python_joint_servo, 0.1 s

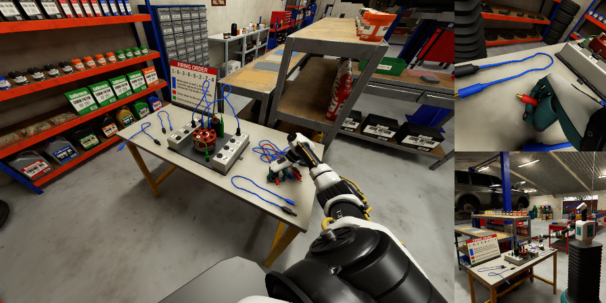R joints 19 51 62 86 -97 -76, 355 -498 -5, -23 11 -97, 47 88 -1, 3, tips 18 33 106, 19 58 108, 6 44 63, -10 42 57, -22 42 51. Torso joints 365. Base. Head -30 42. Camera 75 -47 652, 62 -37 -69, -50 -87 1
arm.servo_j([0.331, 0.891, 1.082, 1.500, -1.690, -1.327])
arm.gripper.move(0.003)
arm.move_thumb(0.018, 0.033, 0.106)
arm.move_index(0.019, 0.058, 0.108)
arm.move_middle(0.006, 0.044, 0.063)
arm.move_ring(-0.010, 0.042, 0.057)
arm.move_little(-0.022, 0.042, 0.051)
torso.move(0.365)
base.move(0.000, 0.000, 0.000)
head.move(-0.523, 0.735)

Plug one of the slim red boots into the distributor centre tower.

arm.servo_j([0.367, 0.888, 1.064, 1.484, -1.715, -1.322])
arm.gripper.move(0.000)
arm.move_thumb(0.020, 0.055, 0.092)
arm.move_index(0.024, 0.034, 0.091)
arm.move_middle(0.006, 0.044, 0.064)
arm.move_ring(-0.011, 0.043, 0.056)
